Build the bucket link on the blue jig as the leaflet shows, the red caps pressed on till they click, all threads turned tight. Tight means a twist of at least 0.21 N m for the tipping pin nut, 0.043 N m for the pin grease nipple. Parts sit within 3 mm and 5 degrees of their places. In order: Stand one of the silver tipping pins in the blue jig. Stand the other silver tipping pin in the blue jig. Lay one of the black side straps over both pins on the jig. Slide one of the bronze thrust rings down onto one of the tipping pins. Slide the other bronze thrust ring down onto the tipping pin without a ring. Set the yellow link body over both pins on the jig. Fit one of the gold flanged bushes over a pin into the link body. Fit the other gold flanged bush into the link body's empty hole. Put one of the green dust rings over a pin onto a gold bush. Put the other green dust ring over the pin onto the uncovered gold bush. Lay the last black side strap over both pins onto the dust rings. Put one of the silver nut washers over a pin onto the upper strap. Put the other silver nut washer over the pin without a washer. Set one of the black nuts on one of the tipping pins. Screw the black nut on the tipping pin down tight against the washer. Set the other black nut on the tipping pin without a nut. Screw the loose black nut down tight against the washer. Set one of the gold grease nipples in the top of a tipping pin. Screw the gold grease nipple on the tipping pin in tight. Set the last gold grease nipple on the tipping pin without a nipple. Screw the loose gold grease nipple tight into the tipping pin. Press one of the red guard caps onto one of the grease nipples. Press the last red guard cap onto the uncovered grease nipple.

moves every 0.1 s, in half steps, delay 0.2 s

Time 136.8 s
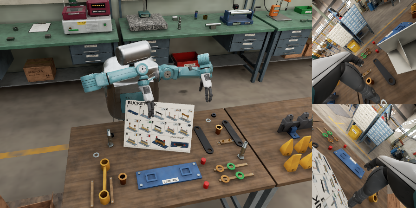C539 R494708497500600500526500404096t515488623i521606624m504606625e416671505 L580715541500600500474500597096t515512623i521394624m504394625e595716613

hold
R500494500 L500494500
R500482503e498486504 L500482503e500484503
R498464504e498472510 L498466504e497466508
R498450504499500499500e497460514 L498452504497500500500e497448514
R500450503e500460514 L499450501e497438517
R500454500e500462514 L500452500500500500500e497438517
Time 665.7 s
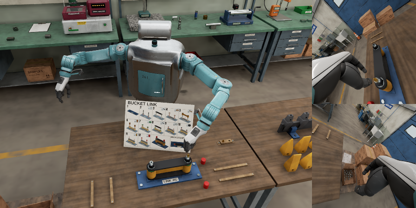C539 R365715526500600500456500410026t515519624i515575625m506544574e369692616 L547730443500600500575500566010t515472624i515435625m507457574e599688521

L497500500 B509483464
B512475449
B514471441
B515471440
B513474446
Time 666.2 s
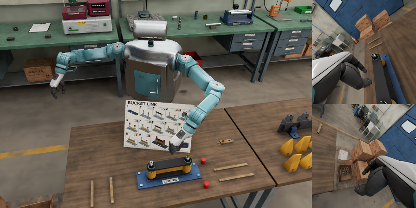C539 R346715543500600500446500416026t515519624i515575625m506544574e359692634 L517730438500600501582500557010t515472624i515435625m507457574e573688507

B510481459
B506489476
hold
hold
hold
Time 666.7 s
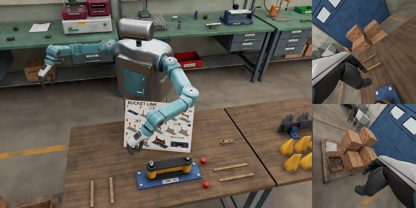C539 R324715567500600500433500425026t515519624i515575625m506544574e352692652 L476730437500600500590500543010t515472624i515435625m507457574e547688498

hold
hold
hold
hold
hold
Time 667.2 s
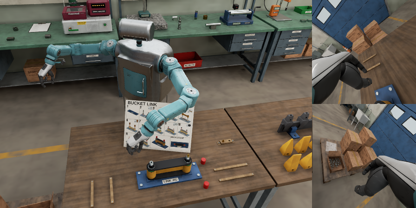C539 R325715566500600500434500425026t515519624i515575625m506544574e353692651 L478730437500600500590500544010t515472624i515435625m507457574e548688498

hold
L516494502500502500500
L535484502500504500500
L562472507500506500500
L583464509500510500500
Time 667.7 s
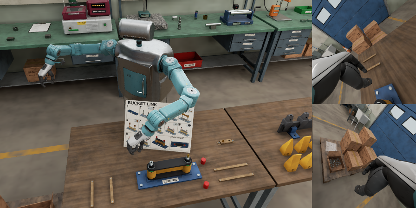C539 R325715566500600500434500425026t515519624i515575625m506544574e353692651 L481728437500600500590500543010t515472624i515435625m507457574e551687499

L597458509500512500500
L603456509500512500500
L606454509501510499500
L607456511503510500500
L607458514503510500500
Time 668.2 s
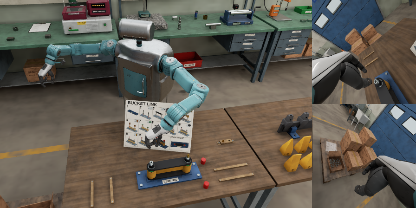C539 R325714566500600500434500425026t515519624i515575625m506544574e353692651 L506718439500600500594500534010t515472624i515435625m507457574e565684505

L602466514500510500500
L563480508
L523492503
hold
hold
